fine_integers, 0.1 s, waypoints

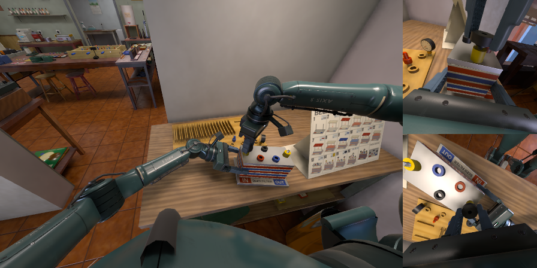R 397 -252 147, 0 0 -100, -58 81 0, 33. L 397 -251 59, -27 -92 -29, -96 28 0, 88. Base. Camera 111 -18 504, 73 -16 -67, -21 -98 0
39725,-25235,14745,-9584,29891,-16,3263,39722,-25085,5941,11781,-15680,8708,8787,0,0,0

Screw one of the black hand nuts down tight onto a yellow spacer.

39697,-25214,14553,-9627,29917,-50,2279,39688,-25093,5949,11785,-15679,8716,7892,9,-85,3
